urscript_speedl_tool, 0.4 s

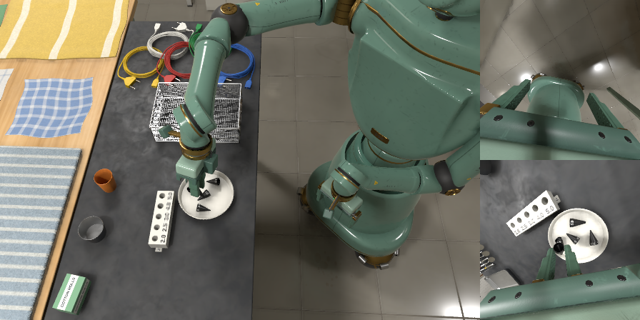R -131 831 433, -9 97 -24, 33 25 91, 19. L 246 1105 490, 0 100 0, -67 0 74, 110. Camera 1774, -3 85 52, 100 4 0

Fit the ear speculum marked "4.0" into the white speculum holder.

speedl(in_tool([0.143, -0.080, 0.033, -0.13, 0.44, -1.15]), a=5) # right
rq_move(220) # right
speedl(in_tool([0.000, 0.000, 0.000, 0.00, 0.00, 0.00]), a=5) # left
rq_move(0) # left
